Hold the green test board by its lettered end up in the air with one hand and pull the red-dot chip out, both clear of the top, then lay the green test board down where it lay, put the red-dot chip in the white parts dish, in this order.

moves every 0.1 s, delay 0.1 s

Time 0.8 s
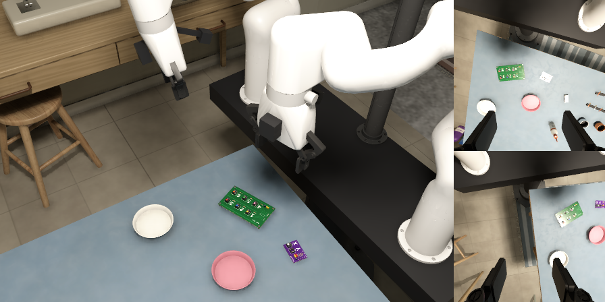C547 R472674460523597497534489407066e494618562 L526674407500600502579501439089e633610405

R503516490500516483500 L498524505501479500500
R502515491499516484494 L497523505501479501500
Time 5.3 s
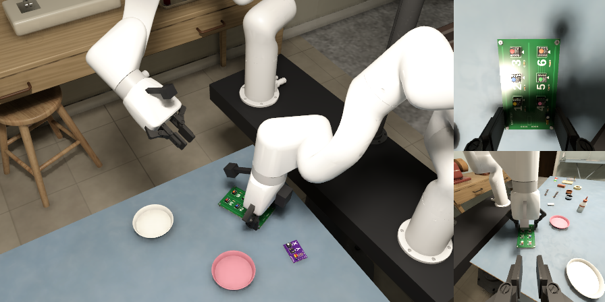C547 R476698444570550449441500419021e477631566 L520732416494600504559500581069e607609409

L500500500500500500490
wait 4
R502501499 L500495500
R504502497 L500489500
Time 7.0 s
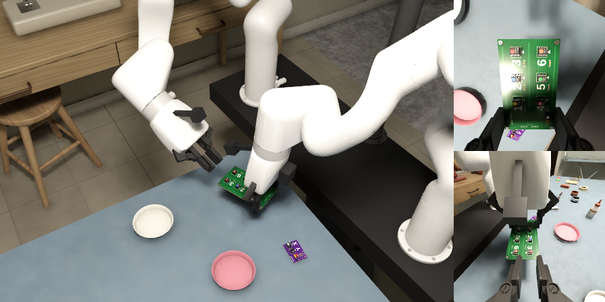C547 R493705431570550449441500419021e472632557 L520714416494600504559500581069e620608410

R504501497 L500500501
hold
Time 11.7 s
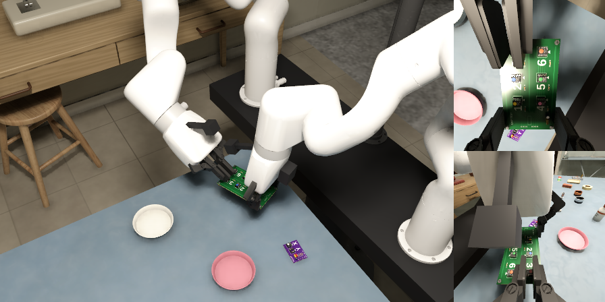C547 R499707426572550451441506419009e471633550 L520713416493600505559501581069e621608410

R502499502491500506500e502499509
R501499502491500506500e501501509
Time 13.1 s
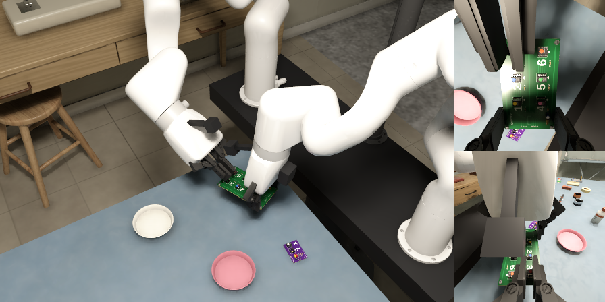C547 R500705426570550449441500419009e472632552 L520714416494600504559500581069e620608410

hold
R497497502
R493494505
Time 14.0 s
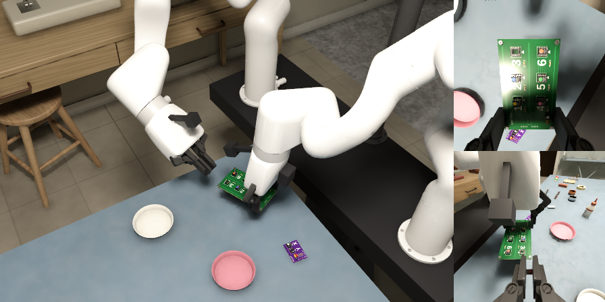C547 R486706428570551450441500419009e469635552 L520717416495600504559500581069e617608409

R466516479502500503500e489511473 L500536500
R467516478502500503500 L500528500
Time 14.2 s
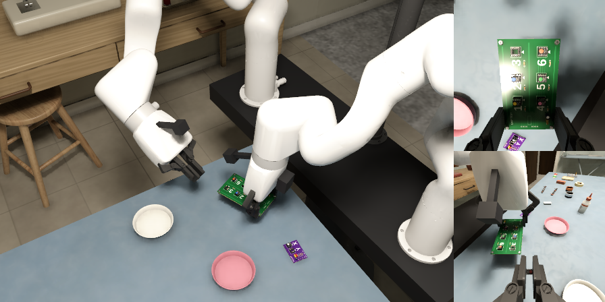C547 R479709424569553450442500419009e467637546 L520724416495600504559499581069e612609409

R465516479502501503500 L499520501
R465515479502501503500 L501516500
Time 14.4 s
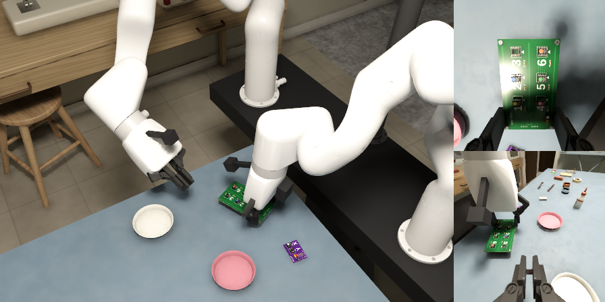C547 R473712420568555451442500419009e465640542 L520729416495600504559500581069e609609409

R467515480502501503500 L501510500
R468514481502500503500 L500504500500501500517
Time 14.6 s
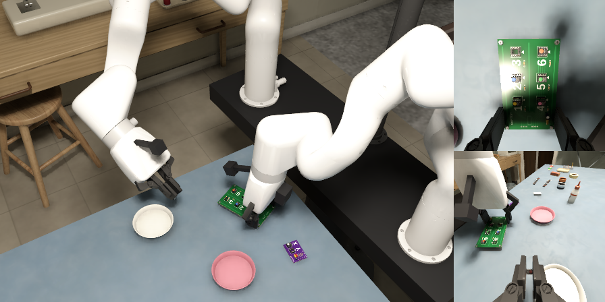C547 R466715416567556452441500419009e463644537 L520732416495600504559500581069e607609409

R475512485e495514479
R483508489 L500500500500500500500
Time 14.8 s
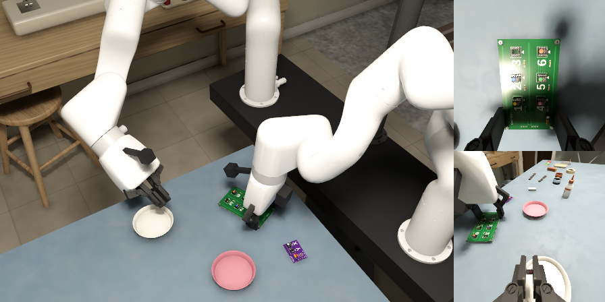C547 R461718413566558452441500419009e461647533 L520732416495600504560500580077e607609409

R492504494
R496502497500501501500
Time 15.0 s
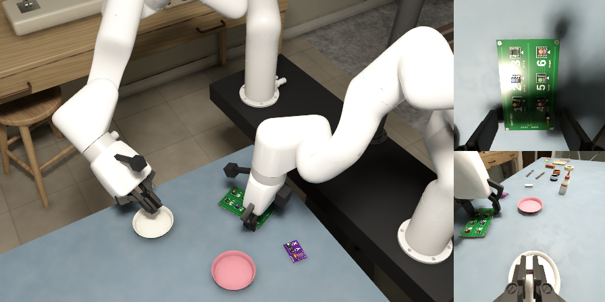C547 R458719411566558453442500419009e461648531 L520732416495600504560500580086e607609409

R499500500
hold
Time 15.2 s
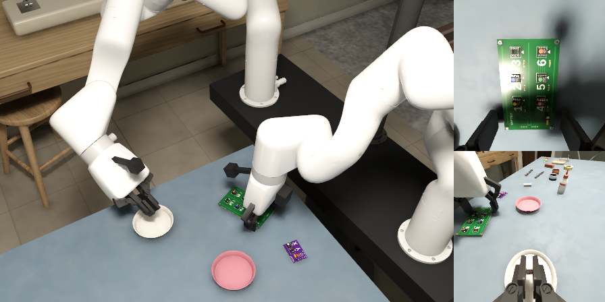C547 R457719411566559452441500419009e461648531 L520732416494600504559500580086e607609409

hold
R500503500 L500491500
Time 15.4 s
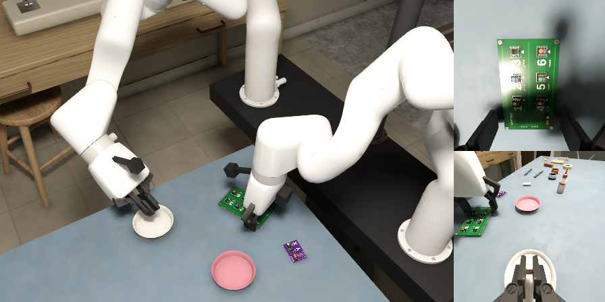C547 R457719411565559452441500419009e461648531 L520732416494600504559500580086e607609409

R500507500 L500480499
R500512500 L503462494
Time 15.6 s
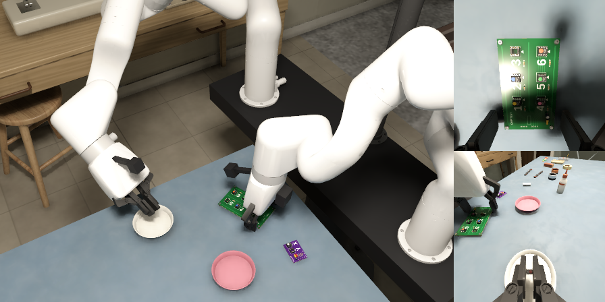C547 R457720411565559452441500419009e461649531 L520731416495600504559500580086e609609409

R500515500 L509453487
R500515500 L516448477
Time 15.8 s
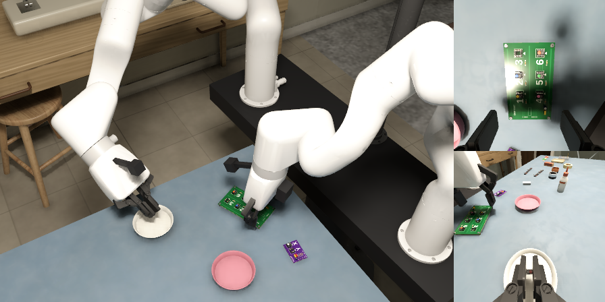C547 R457722411565559452441500419009e460650531 L521724415494600504559500580086e617608409

R500513500 L519452471
R500510500 L519463473
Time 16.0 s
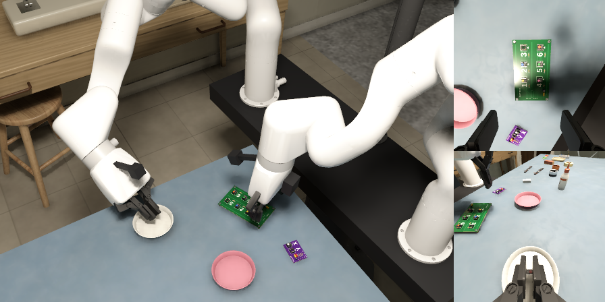C547 R457725411565559452441500419009e460651530 L524714411494600504559501580086e626609410

R500508500 L514474480
R501506500 L508487490
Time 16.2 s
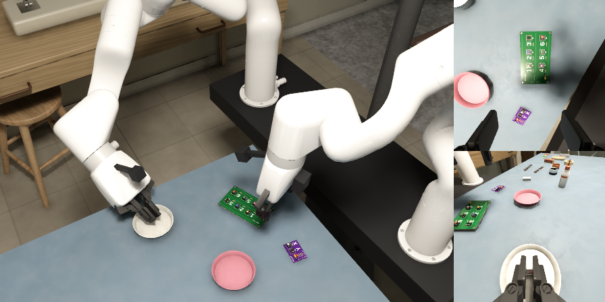C547 R457726411565559452441500419009e459652530 L527707405493600504559500581086e632610410

hold
hold
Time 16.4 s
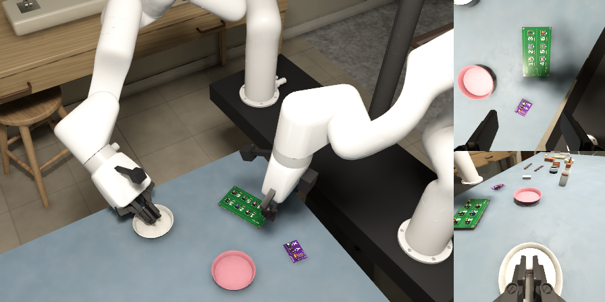C547 R457728411565559452441500419009e459652530 L528705404494600504559500580086e633610410

hold
hold
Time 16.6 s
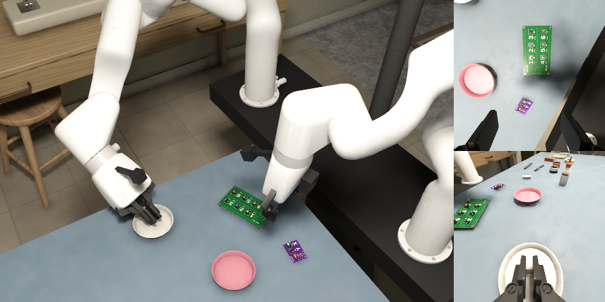C547 R457728411565559452441500419009e459652530 L528705404494600504559500581086e633610410

R499500500500500500517 L500500500
hold
hold
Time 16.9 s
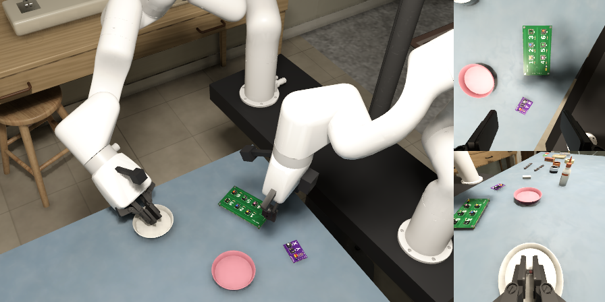C547 R457727411565559452441500419013e459652530 L528705404494600504559500580086e633610410

hold
hold
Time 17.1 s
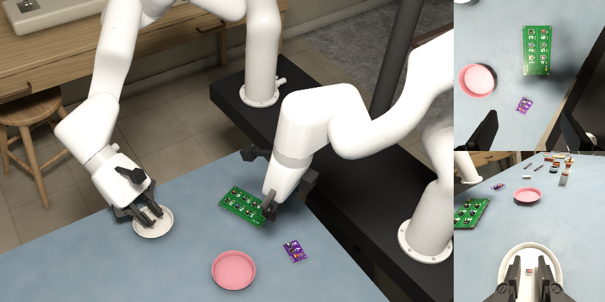C547 R457728411565559452441500419026e459652530 L528705404494600504559500580086e633610410

hold
R500497500
R500492500
R500484501
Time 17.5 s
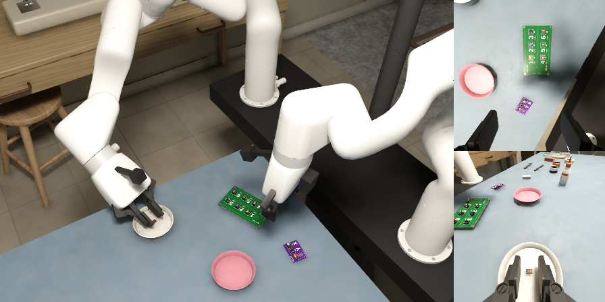C547 R457727411565559452441500419026e459652530 L528705404494600504559500580086e633610410

R500475502e506486503
R498467506
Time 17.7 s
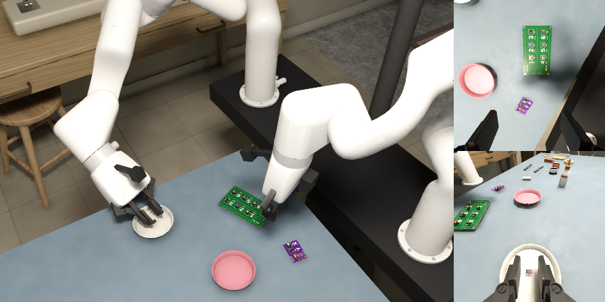C547 R457724411565559452441500419026e460650531 L528705404494600504559500580086e633610410

R495461512
R493461518
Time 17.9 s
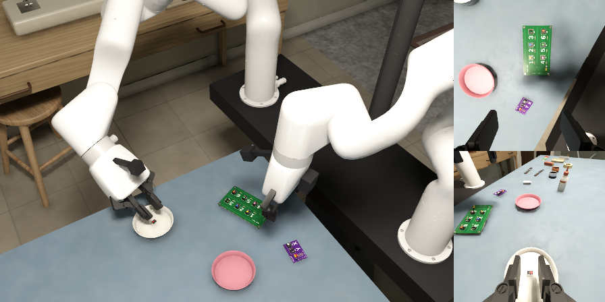C547 R457717412565559452441500419026e462646533 L528705404494600504559500580086e633610410

R491463521
R494470518e509484513
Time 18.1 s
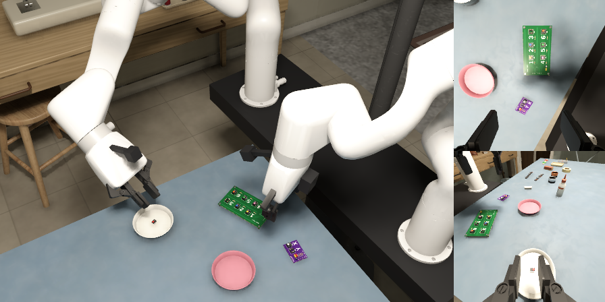C547 R455710416565559452440500420026e463643537 L528705404494600504559500580086e633610410

R495479514
R498488508
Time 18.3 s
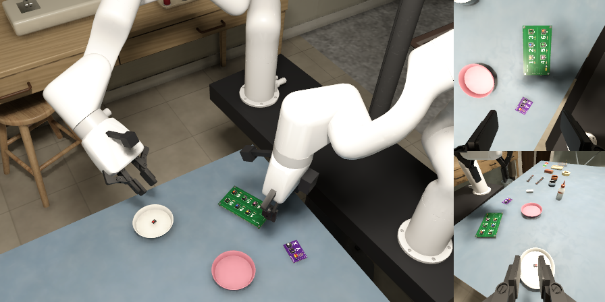C547 R454704419565559452440500420026e465640539 L529705404494600504559500581086e633610410

R499495503
hold
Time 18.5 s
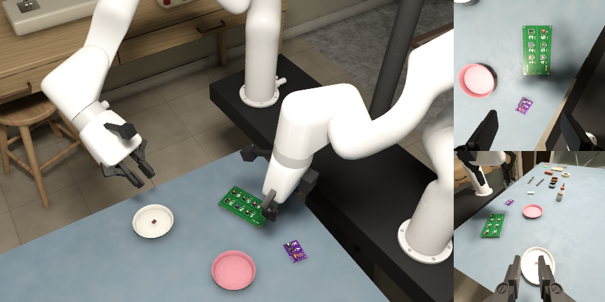C547 R454703420565559452441500419026e466639540 L528705404494600504559500580086e633610410

hold
hold
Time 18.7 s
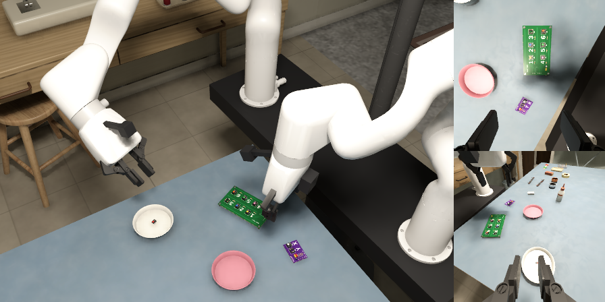C547 R454702420565559452441500419026e466639540 L528705404494600504559500580086e633610410

hold
hold
